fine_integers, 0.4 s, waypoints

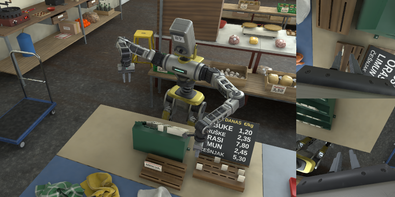R 371 -269 374, 1 0 -100, 69 -73 1, 24. L 517 361 170, 0 0 -100, -97 -24 0, 24. Base. Camera 1429 650 1235, -66 -46 -59, -57 82 0
37099,-26887,37379,29140,11590,89,2391,51697,36145,16986,24766,-19292,1,2391,0,0,0

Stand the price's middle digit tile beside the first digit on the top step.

37111,-26919,37398,29139,11594,83,2391,51853,38913,11571,24811,-19311,28,2391,-4,2,2
